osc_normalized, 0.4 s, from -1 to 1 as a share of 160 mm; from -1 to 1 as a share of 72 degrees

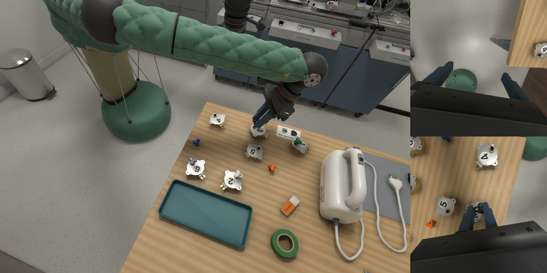R 965 -288 56, -32 -22 -92, -58 82 0, 21. L 767 -124 124, 0 0 -100, 0 -100 0, 110. Camera 1015 -766 560, -26 53 -81, 86 50 5

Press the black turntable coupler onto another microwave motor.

[-0.004, -0.009, -0.035, 0.002, 0.003, 0.005, 1.00, 0.000, -0.003, 0.000, 0.000, 0.000, 0.000, -1.00]
